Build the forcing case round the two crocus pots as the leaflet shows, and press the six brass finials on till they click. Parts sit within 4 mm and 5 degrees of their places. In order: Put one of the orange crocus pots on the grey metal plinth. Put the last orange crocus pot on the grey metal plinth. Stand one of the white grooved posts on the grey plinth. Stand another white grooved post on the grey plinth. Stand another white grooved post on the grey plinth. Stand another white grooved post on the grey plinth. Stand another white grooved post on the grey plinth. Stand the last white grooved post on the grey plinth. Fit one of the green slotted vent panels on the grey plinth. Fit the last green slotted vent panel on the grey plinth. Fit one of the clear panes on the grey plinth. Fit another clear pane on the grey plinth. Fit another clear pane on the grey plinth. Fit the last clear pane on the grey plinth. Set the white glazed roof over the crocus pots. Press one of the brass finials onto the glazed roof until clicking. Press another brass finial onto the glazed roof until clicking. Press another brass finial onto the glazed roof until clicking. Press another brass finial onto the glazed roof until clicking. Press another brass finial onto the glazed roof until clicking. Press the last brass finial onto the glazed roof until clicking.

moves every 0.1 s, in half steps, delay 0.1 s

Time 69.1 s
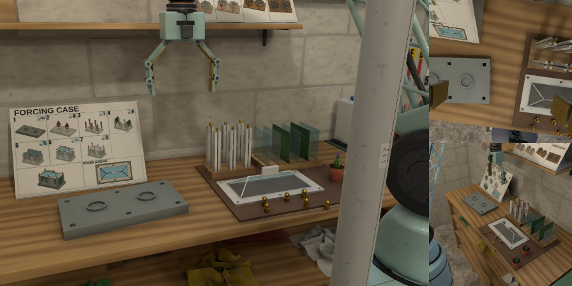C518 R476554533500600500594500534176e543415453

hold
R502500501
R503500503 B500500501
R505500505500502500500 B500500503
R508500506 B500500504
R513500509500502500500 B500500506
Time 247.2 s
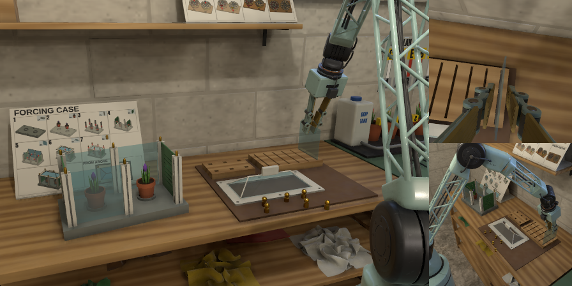C518 R596600602488594533594500534024e598455477

R500500500500500500476
hold
hold
hold
hold
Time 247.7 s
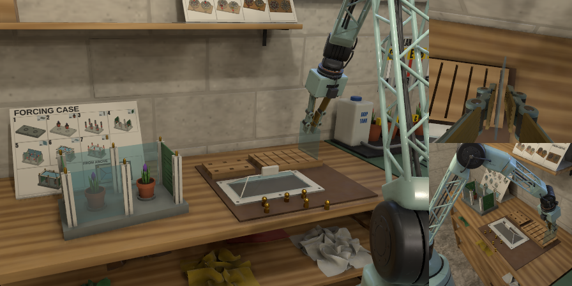C518 R596600602488594533594500534004e598454476

hold
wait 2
R500488500
R500470500
R497444497
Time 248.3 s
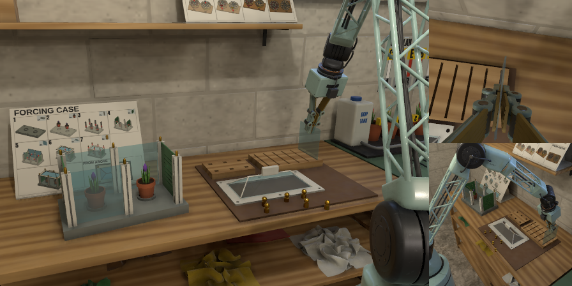C518 R596599602488594533594500534002e598454475

R492426492
R474420478500504500500
R453426463500506500500
R434436447499512498500
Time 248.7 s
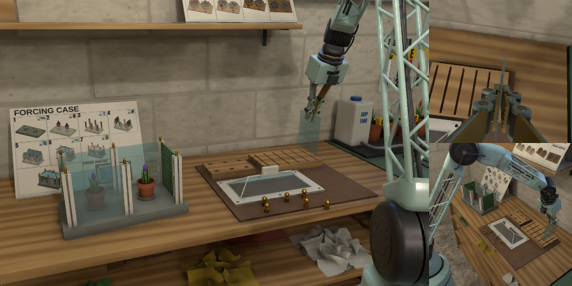C518 R592584599489594533595500532002e595447465

R424446437498516499500
R416456433498520501500
R416464431496524501500
R413468430497528503500
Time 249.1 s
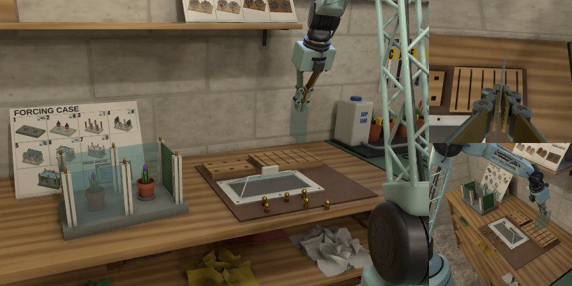C518 R576573586494593535598499520002e586440449

R411472430496530501500
R411476428496530501500
R411476428496530501500
R413478428497530503500
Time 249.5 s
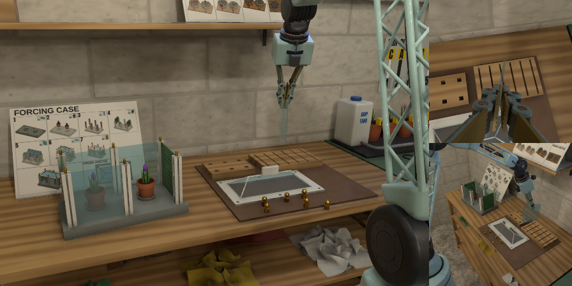C518 R558567571502593536600499498002e579436436

R411478428497530503500
R409480429497530503500
R411478428496530501500
R411478428496530501500
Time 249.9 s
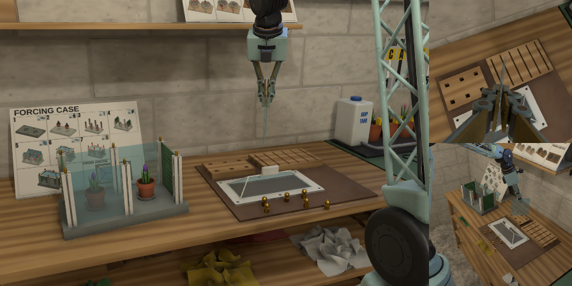C518 R540562556510593535597499476002e573434427

R409480431497532503500
R409480431497532503500
R411480428495530503500
R409480429494530502500
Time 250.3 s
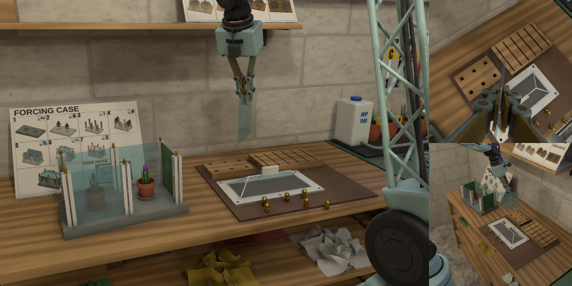C518 R521558542517593533589500454002e567434423

R409480429496532501500
R409480431496532501500
R409480429497532503500
R409480431495532503500
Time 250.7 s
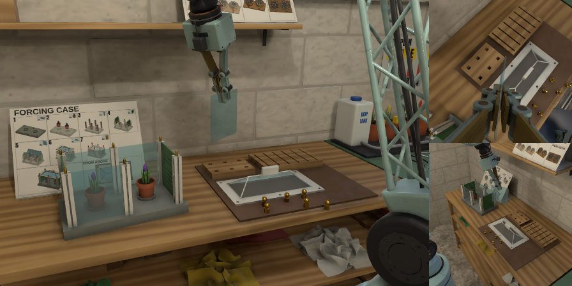C518 R503553527524593528576500435002e558435422

R409480429494532502500
R409482429496530501500
R407484429496530501500
R406486427496526501500
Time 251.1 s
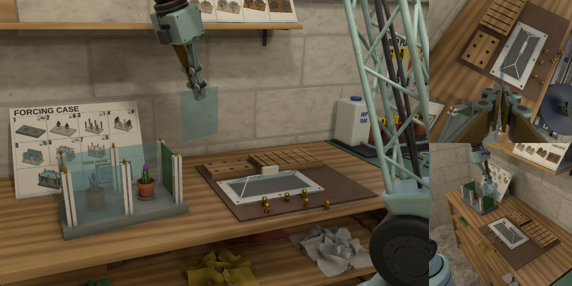C518 R484548512528593522560501420002e547438422

R407490429496524501500
R409496429496518501500
R412504432496514501500
R428518445496508501500
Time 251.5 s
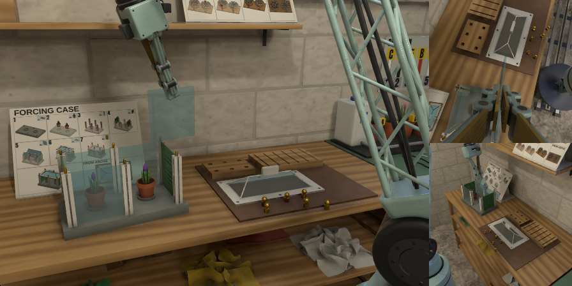C518 R465546497531593518547501412002e535442422

R446530458497504503500
R469536477497502503500
R487532491
R498520499
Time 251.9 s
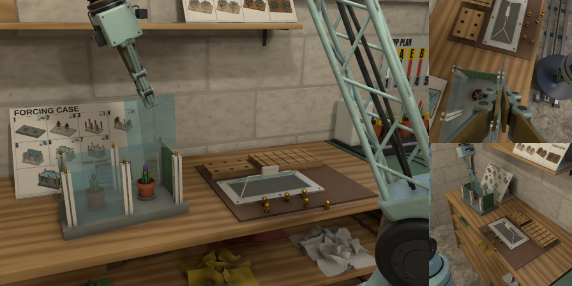C518 R456552490532593516544500410002e529444422

R500506500
hold
hold
hold
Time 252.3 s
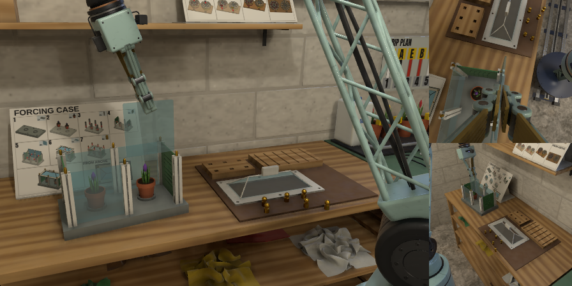C518 R455553490531594515544500410002e529444422

R500504500
R500508500
R500510500
R500510500
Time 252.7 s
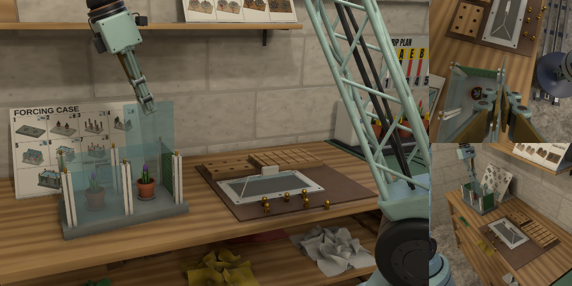C518 R456555490531594515544500410002e529444422

R500510500
R500512500
R500512500
R500510500
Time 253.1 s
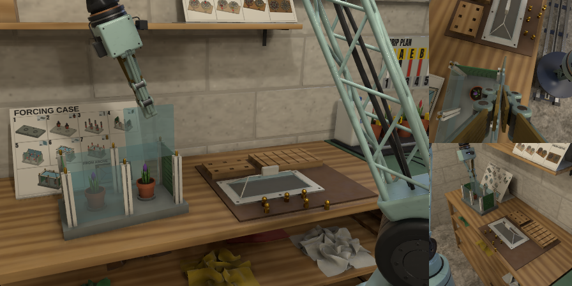C518 R456557490531594515544500410002e529444422

R500510500
R500512500
R500512500
R500510500
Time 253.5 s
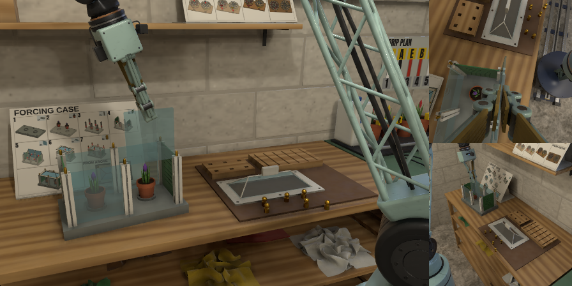C518 R456559490531594515544500410002e528445423

R500508500
hold
hold
hold
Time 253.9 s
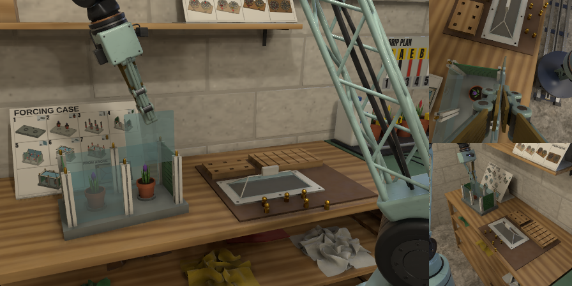C518 R456560490531594515544500410002e528445423

R500512500
R500528500
R500550500
R500566500
R500576500
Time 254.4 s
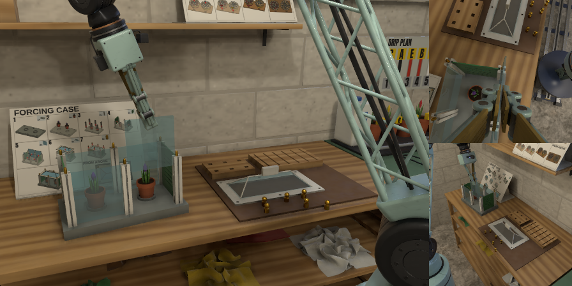C518 R456568490532594515544499410002e525447424

R500576500
R500576500
R500574500501500502500
R500566500
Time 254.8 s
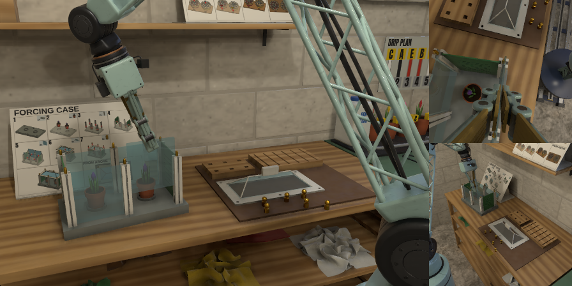C518 R456584490532594515544499410002e519450427

R499554498
R500538500
R500522500
R500510500
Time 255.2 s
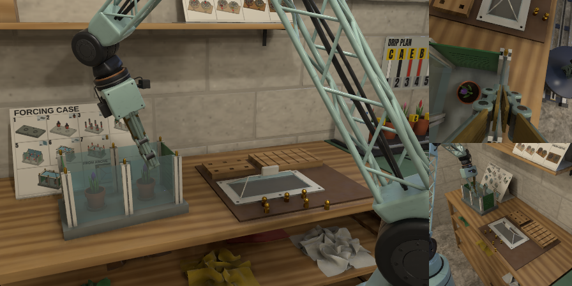C518 R456595490532594515544500410002e516452429

hold
hold
R500502500500500500518
hold
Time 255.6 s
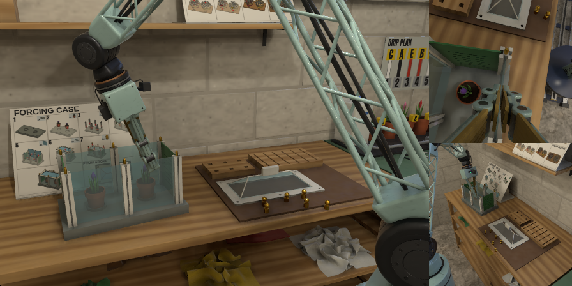C518 R456595490532594515544500410002e516452429

hold
hold
hold
hold
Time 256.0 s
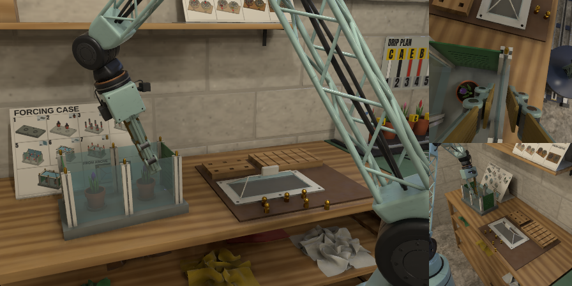C518 R456595490532594515544500410024e516452429

hold
hold
R500488500
R500474500
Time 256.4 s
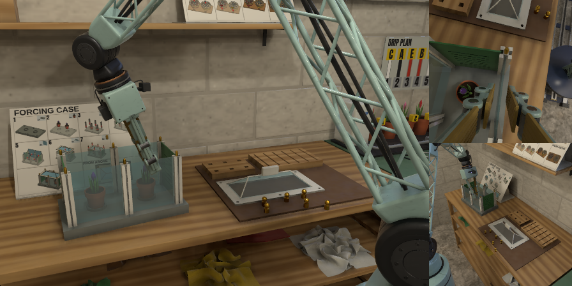C518 R456595490532594515544500410024e516452429

R507452502
R517438508499500502500
R536436519
R555448529497502503500
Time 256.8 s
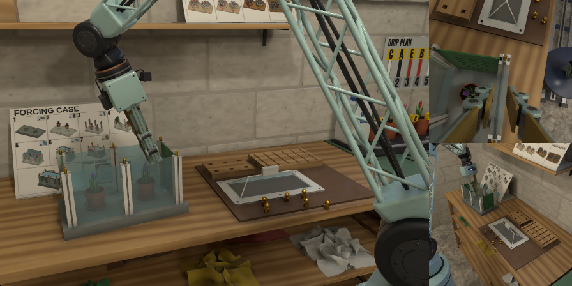C518 R458585491530594515544500410024e524448427

R574470538495504505500
R590484545496504507521
R598498549496504509500
R597506547496504509500
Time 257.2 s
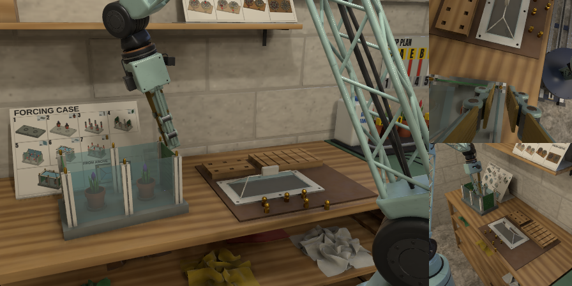C518 R474579499526596512542500409025e539442428

R597510547496504509500
R597512547496504509500
R597512547496504509500
R597514547498504509500
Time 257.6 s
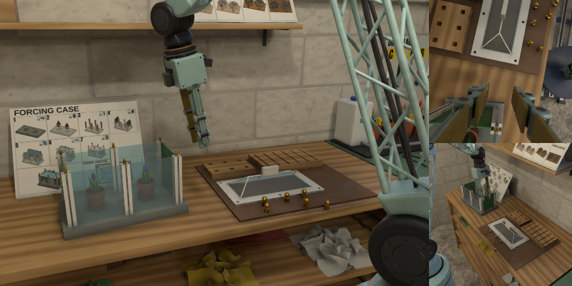C518 R494581509518598507540500408045e552439430

R597514547498504509500
R599512546498504509500
R596514549498504509500
R594514550498502507500
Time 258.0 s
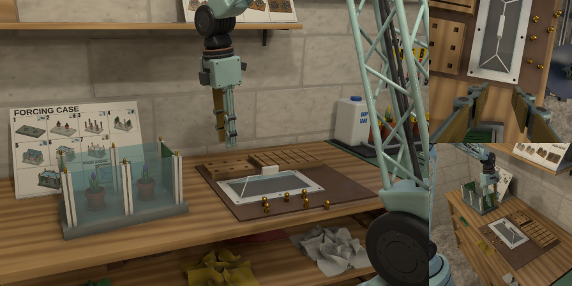C518 R515584519509599504537500407045e563437433

R594516552498502507500
R594520552498504507500
R592528550500504506500
R584538550499502504500
